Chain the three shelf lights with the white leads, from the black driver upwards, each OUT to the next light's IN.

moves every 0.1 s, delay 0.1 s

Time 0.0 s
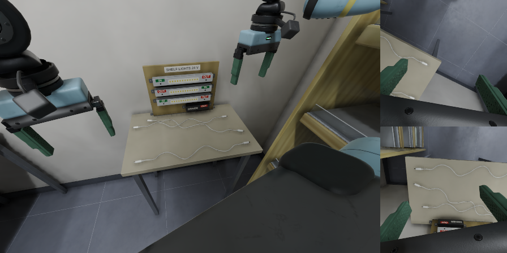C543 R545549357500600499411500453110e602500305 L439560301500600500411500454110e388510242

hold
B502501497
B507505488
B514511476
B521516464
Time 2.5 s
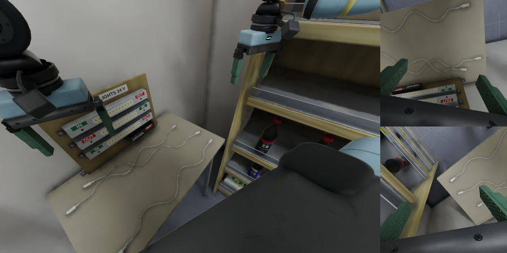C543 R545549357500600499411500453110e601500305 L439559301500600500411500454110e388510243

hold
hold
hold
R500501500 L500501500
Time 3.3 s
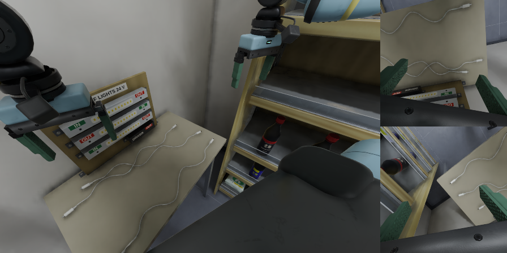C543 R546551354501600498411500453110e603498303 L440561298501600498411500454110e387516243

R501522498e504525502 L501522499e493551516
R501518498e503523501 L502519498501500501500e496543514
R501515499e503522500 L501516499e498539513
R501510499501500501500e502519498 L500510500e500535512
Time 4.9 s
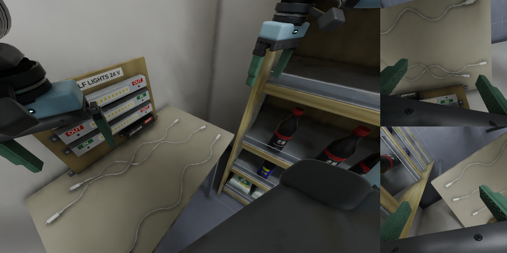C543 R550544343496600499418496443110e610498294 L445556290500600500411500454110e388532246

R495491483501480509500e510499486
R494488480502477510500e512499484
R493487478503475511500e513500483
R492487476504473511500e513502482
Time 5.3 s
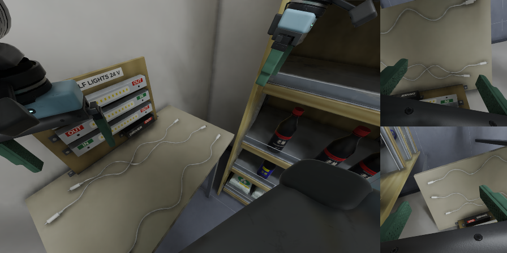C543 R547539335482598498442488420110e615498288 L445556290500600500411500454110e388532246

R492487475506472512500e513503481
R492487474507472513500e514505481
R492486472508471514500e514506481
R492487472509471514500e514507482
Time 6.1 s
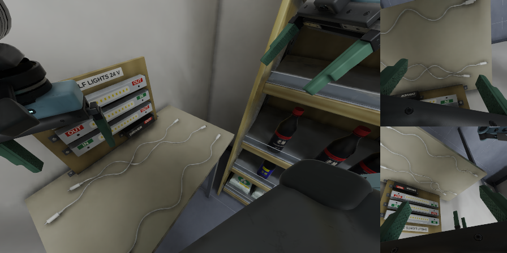C543 R540527311448585492523505403110e627502272 L445556289500600500411500454110e388532246

R495491479510481511500e509509489
R496492482509483510500e508509491
R496493484508486508500e506508493
R497495488506490506500e504506495
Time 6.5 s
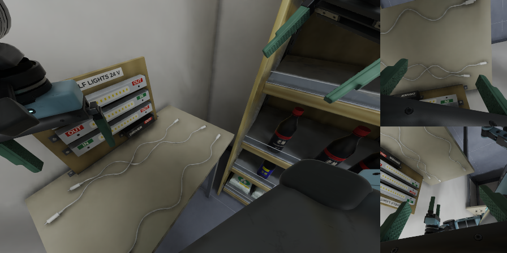C543 R538523304438578488545523414110e631506267 L445556290500600500411500454110e388532247

R498497492504493505500e503504496
R499498495503496503500
hold
hold
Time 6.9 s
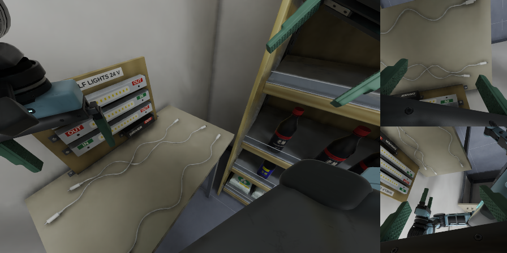C543 R537521299434574487552533422110e632508265 L445556290500600500411500454110e388532246

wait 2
R501501502
R503504505499501500500
R506508509498502500500e503509505
R508512512498503499500e505514508
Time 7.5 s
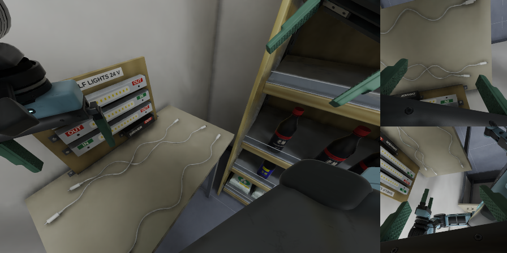C543 R537522300434574487552533421110e632509265 L445556290500600500411500454110e388532247

R510516515498504499500e505517510
R510520517497504498500e505519512
R510525519496505498500e504523515
R509529521496505497500e504528518
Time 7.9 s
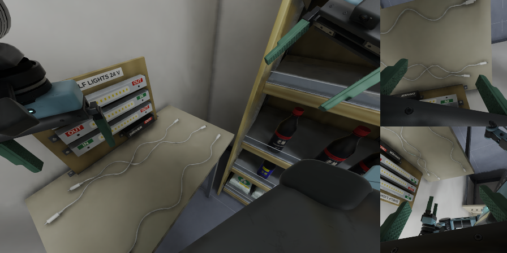C543 R541529307434574487548529417110e635516270 L445556290500600500411500454110e388532247

R507534522496505496500e502529520
R504538523495505495500e499529523
R501541522495504493500e496530526
R497544520496503492500e492531529
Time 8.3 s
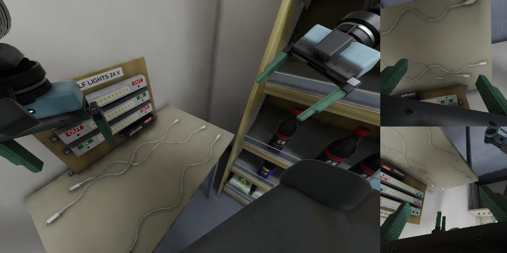C543 R544544316437577487543520412110e635529278 L445556290500600500411500454110e388532246

R493546519496502491500e489531531
R488546517497502490500
R484547515498501488500e480527535
R481545514500500487500e477523535
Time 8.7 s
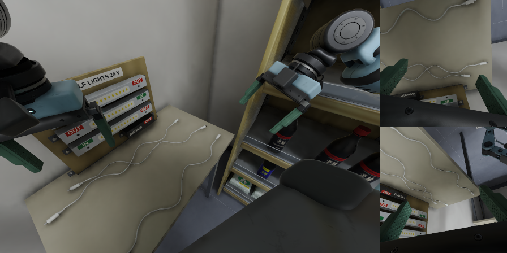C543 R542561323446582484542510410110e631542291 L445556290500600500411500454110e388532246

R479543513502500486500e474518533
R477540511504499485500e472515532
R476536509506498486500e468511531
R477533508508498486500e467508528
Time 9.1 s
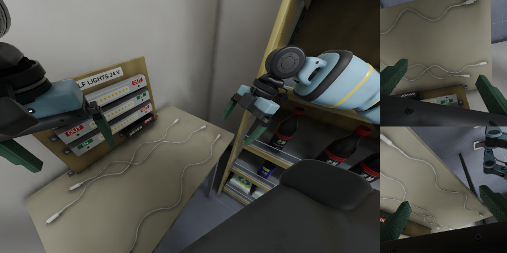C543 R532582330466593485544502410110e619551306 L445555290500600500411500454110e388532246

R478529508509498486500e467505526
R479523509511498487500e468500523
R481520509512498488500e469498520
R483515508512497489500e471497517
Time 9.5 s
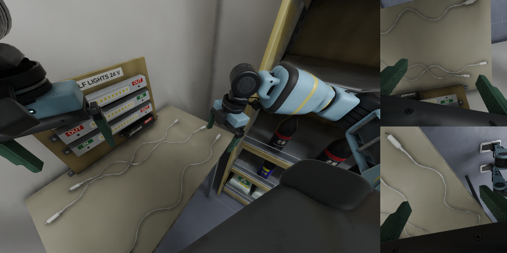C543 R522595333486599498548505412110e604553318 L445556290500600500411500454110e388532246

R484512508512497490500e472496515
R486509508511498492500e473494513
R488506507510499493500e478493510
R491504506509498494500e483494507
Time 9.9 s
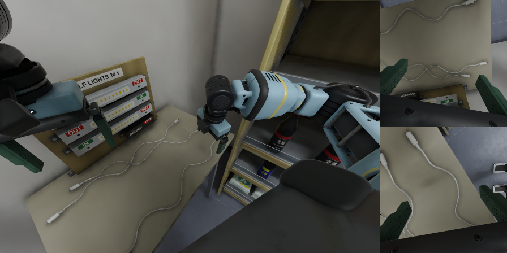C543 R515601337501599515553512416110e592551325 L445556290500600500411500454110e388532246

R492501505508498496500e487494505
R495502503506499497500e490497504
R497501502
hold
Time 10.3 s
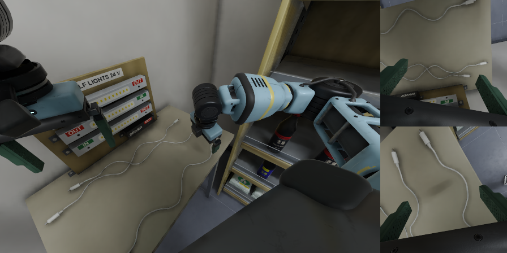C543 R512602339507596527555518419110e585549327 L445556290500600500411500454110e388533246

R500500500500500500500
R500500500
hold
R500500500500500500495
R500501504501500498500 L498502500499502500500
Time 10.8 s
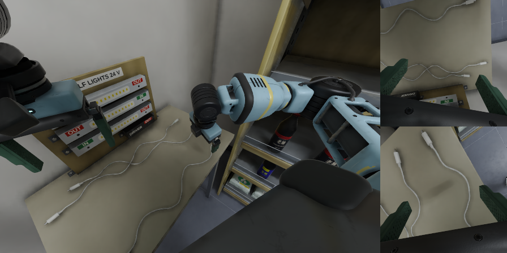C543 R512602340508596528556519419110e585549327 L445556290500600500411500454110e388532246

R501503511501500496489 L496505501498505501495e498500498
R501505521502500492500 L492509502497508502500e498496497
R501507530503500489487 L489513503495512503497e498493496
R501509535504500487500 L487516503494515503500e498493496
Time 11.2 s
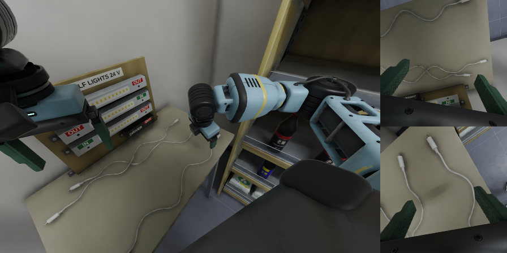C543 R512604345514595529557517419094e582549328 L443558290498600498408497460105e388532246

R502510539505500486487 L486516503494516503496e499493497
R502510541505500484500 L486517502494516504500e500494498
R502509542505500484489 L486516503494516504497e501492499
R502508539504500485500 L485516503494516504500e501493499
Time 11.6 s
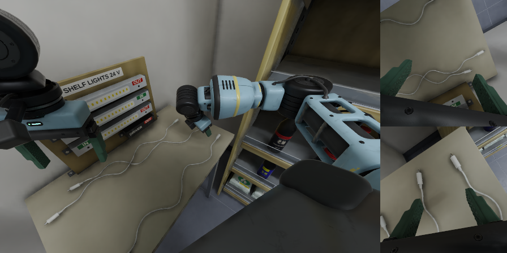C543 R513608361534587535560509420069e570549331 L437565291491599489402489484098e388529245

R502508536504500487496 L485516504494516504496e502493500
R501506529504500489500 L486516504494516504500e502494500
R500504520503500492500 L486516503494517504496e503494501
R500503510 L485517503494517504500e504494502
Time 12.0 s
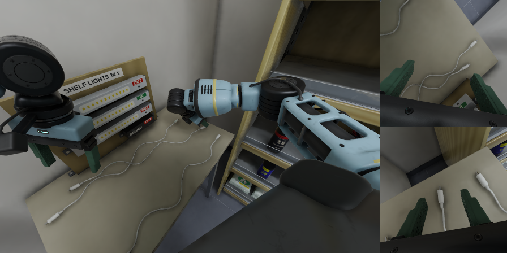C543 R514611377551577539560501420054e557550331 L431572293482597483402483509091e389526245

R500500504 L485516504494516504497e505492502
L486516504493516504500e506492503
L486516504493516504496e505493502
L486516505494517503500e506493503
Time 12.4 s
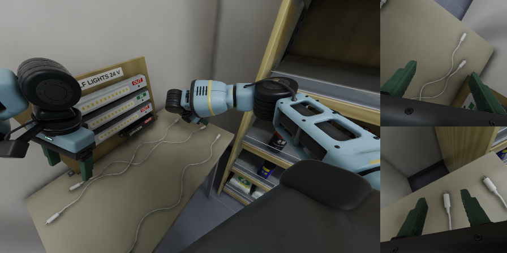C543 R514612380553575540560500420054e554551331 L424579294471594480409480535084e391523246

L485516505494517504497e506494503
L485516504494516504500e505498504
L485516504494516504496e502503503
L485516505494516504500e502505504
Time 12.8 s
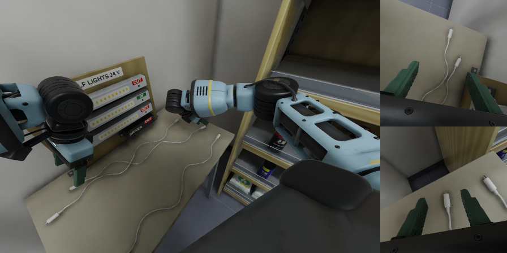C543 R514612380553575540561500420054e554551331 L417587296461590479422480559077e393521247

L485517505494516504496
L486516505494516503500
L486517505494517503497
L486515505494517504500
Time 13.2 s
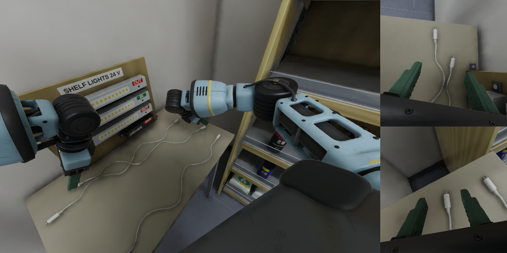C543 R514612380553575540560500420054e554551331 L411594299451585482440482578069e394524249

L486516505494516504496
L486516506494516504500
L486516506494516504497
L486516505494516504500
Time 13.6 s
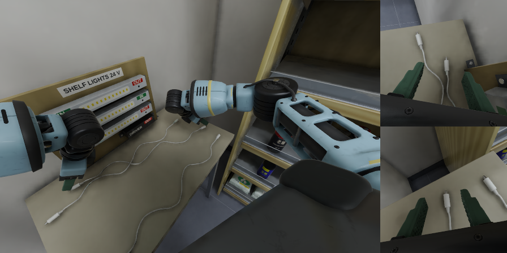C543 R513612380553575540560500420054e554551331 L404601301443581487462487592062e394528250

L486516505494517504496
L486516505494516504500e500504501
L487515506495515503500e500504501
L490512505496512503500e500504501
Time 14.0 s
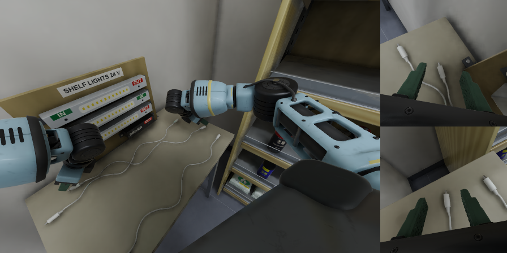C543 R513612380553575540560500420054e554551331 L398608304436576495486495599055e393531251

L493508503497508502500e500503501
L497504502498505501500
hold
L500500500
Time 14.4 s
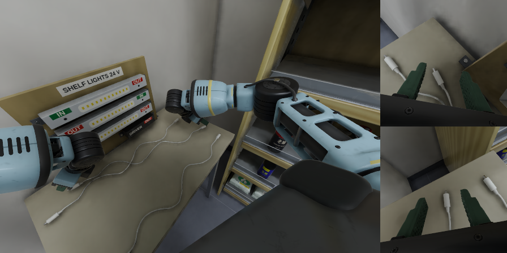C543 R514611379553575540561500420054e555551331 L395611305433574500500500600055e394531251

hold
R500501500
hold
hold
R500501500
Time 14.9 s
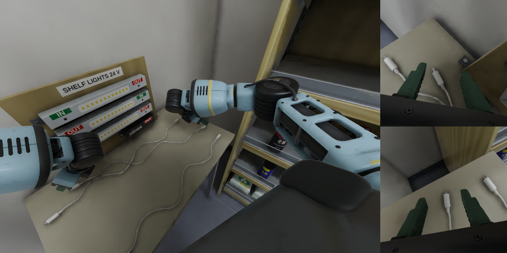C543 R514611379553575540560500420054e555551331 L395612305433574500500500600055e394531251

hold
hold
R502509501500502499490 L498508500500501500494
R503518502500504499480 L497516499500501500490e496514499
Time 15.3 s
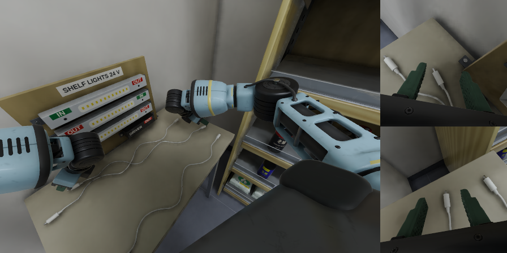C543 R514612380553574540560500420054e554551331 L395612305433574500501500600055e393531251

R503522502500504500500 L496519499500501500500
R502521503500503500492 L497518500500501500496
R502520501500502500500 L499517500
R501515501 L500513500e498511499
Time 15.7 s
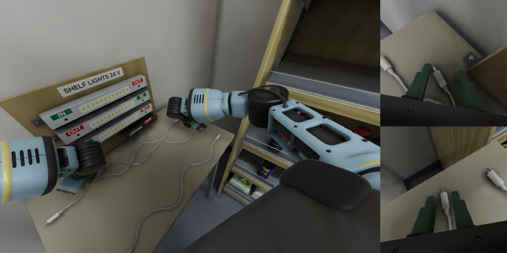C543 R515622381556574537556499417026e552556330 L394621305433574501502500600041e392538251

R500508500 L500507500e498509499
hold
R500500500 L500500500
R501500500500500500474 L500500500500500500460
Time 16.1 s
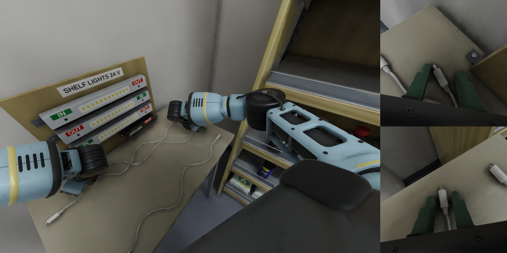C543 R515625381556574537555500417026e551559330 L393623305433574501502500600041e392541251

hold
R500500500 L500500500
hold
hold
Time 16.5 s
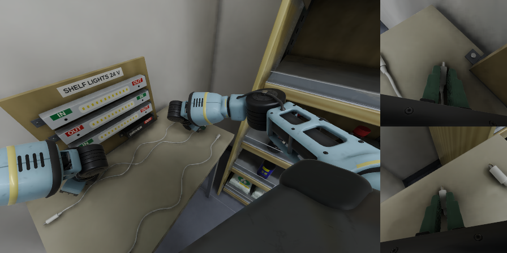C543 R515625381556574537555500417010e551559330 L393623305433574501502500600011e392541251

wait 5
R500499500
hold
R500499501
hold
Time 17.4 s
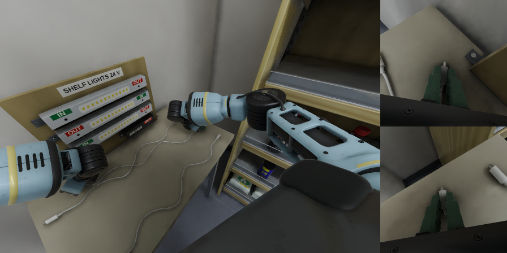C543 R515625381556574537555500417010e551558330 L393623305433574501502500600010e392541251

R499500500
R499498500 L500500499
R500489500 L500491500
R499479500500499500500 L501480501500501499500
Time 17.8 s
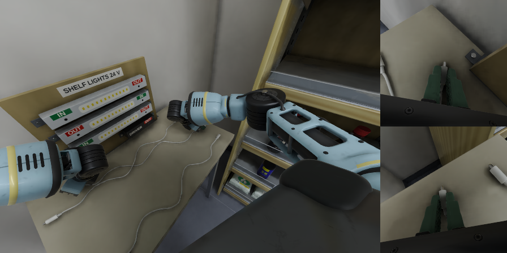C543 R515624381556574537555500417010e551558330 L393623305433574501502500600010e392541251

R495472499500495500500 L507468504499505500500
R489472498500490499500e504481502 L514463506499508501500
R485482498500486499500 L521469509498512501500
R483495498500483498500 L526478512497516500500
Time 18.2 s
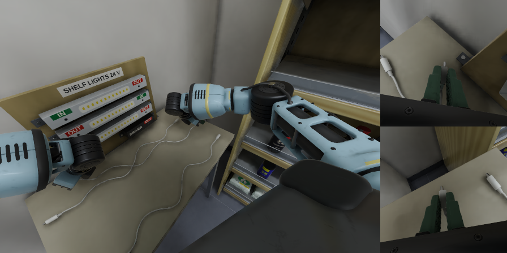C543 R513613381553574542562500421010e553552331 L397611306433574505509501600010e392533250

R482501498500482498500 L528483513497517501500e511485506
R481500498500482499500 L528484513498517501500e511486506
R481500498500482499500 L528484513498517501500e511487505
R480500497500482499500 L527485513497517501500
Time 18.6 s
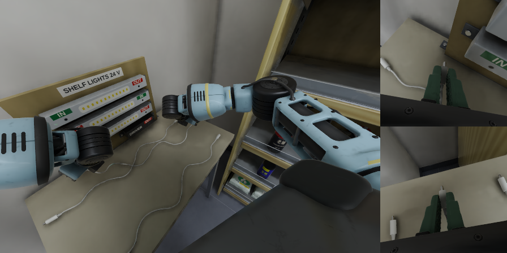C543 R505612380542573554580498440010e553550331 L408602312435574519533505594010e396527252

R481501497500482499500 L522488513497516501500
R481500498500482499500 L515490515498515500500
R481501497500482499500 L502496514498511500500
R480500496500482499500 L492501512499507500500
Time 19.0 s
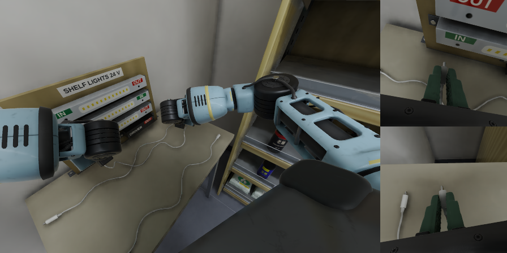C543 R496613378527572564593496464010e554549331 L418597318440574531555509583010e399523253

R480501496500482499500 L492502507
R480500497500482499500
R481500496500483499500
R481500496500483499500
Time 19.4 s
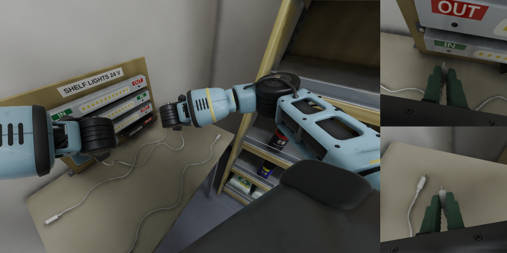C543 R488613377510572569599495491010e555548331 L416597321442574534560510579010e398524253

R480501496500482499500e502495500
R480500496500482499500
R481500495500482499500
R481501495500482499500
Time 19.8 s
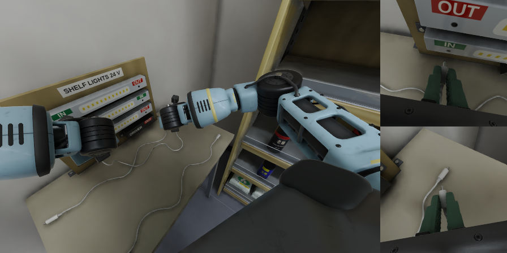C543 R479613375492572569598493518010e555547331 L416597321442574534560510579010e398524253

R481501495500482499500
R480501494500482499500
R480500494500482499500
R481500494500482499500
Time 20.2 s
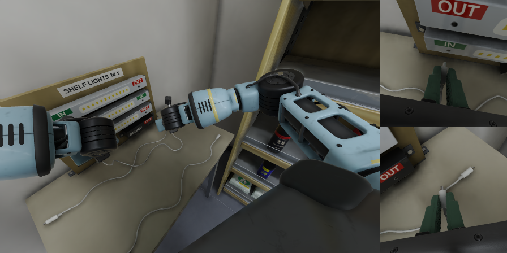C543 R470614373475572564589491544010e556546331 L416597321442574534560510579010e398524253

R481500495500482499500
R481501496500483499500
R481503500500483499500
R482504505500484499500
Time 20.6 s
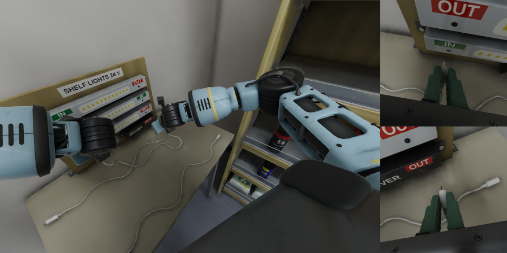C543 R462614370460573556574490566010e555546331 L416597321442574534560510579010e398524253

R485503507500488499500
R490502505500492500500
R495501503
hold
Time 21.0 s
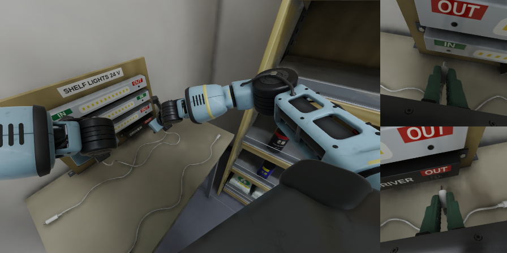C543 R455615373451573547560489579010e552546331 L416597321442574534560510579010e398524253

hold
hold
R498501501499499499500
R494502502498497498500 L500500501
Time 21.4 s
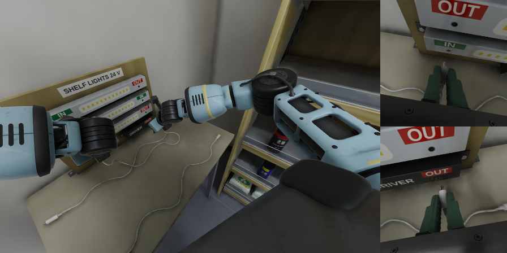C543 R455615373451573547560489579010e552546331 L416597321442574534560510579010e398524253

R492501503499497498500 L497500504500501500500
R493501503 L493500507
R494500504 L492499507
R494500504499500500500 L493499506500501500500
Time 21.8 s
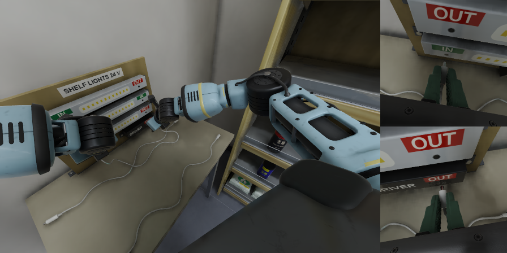C543 R452616374451575544557489581010e548546331 L414597323442574535561510579010e398524253

R494500505 L494500505
R492500505e490497498 L494500505
R489499508e486500498 L493500505
R487498509e488501497 L491500506
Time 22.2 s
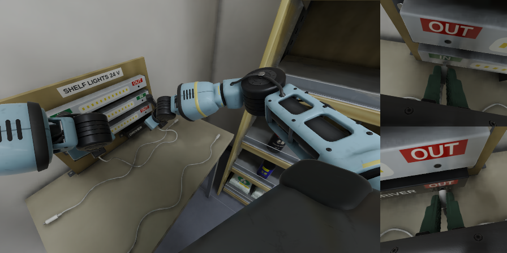C543 R449616376452576543557490581010e544545331 L411596325443574535561510578010e397524252

R489498508 L487500509
R492498506 L486500511
R497499503502499502500 L489500509
R502499499 L490500508
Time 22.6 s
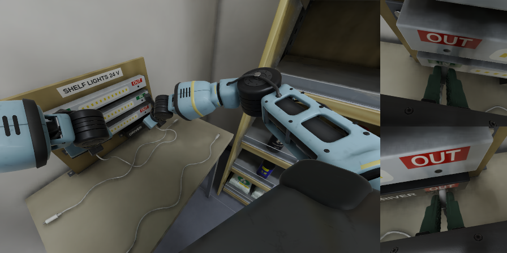C543 R448616377452577543557490581010e541545330 L409596327444576534562511578010e396525253

R503499498 L495500504
L500501499e502498501
L501501499e503496501
Le502498501
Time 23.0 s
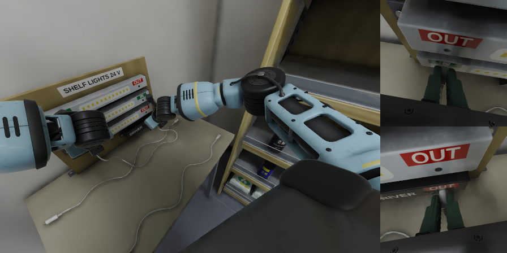C543 R449616376451575544557489582010e545545330 L410596326443574535561510578010e397524252

hold
hold
R501499498500500500522 L501501499500500500522
hold
L500501500
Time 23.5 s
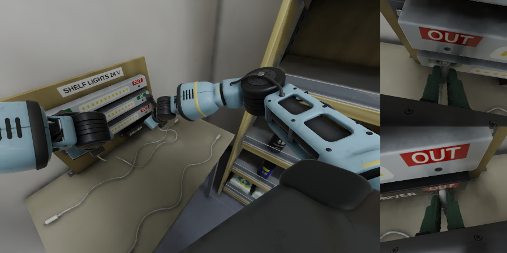C543 R449616376451575544557489582010e545545330 L411596326442574535561510578020e397524252

hold
hold
hold
hold
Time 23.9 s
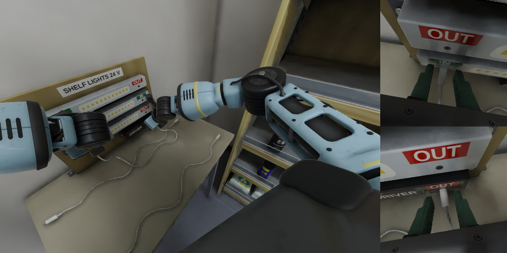C543 R449616376451575544557489582032e545545330 L410596326443574535561510578032e397524252

R500500501 L500500500
R502496499500500500503 L503496498500500500503
R506490495 L507489496
R511483492500502500505 L510483491500498500507
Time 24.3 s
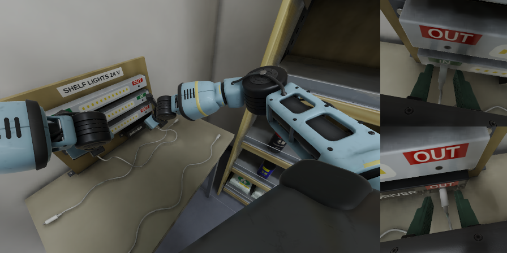C543 R450615375451575544557489582035e545544330 L411595325443574535561510578035e397523252

R516477491500506500500 L511480485500494500500
R516480496500510501500 L506485483501490500500
R513491504499514501500 L497498482501486500500
R510501509499517501503 L491508483501483500503
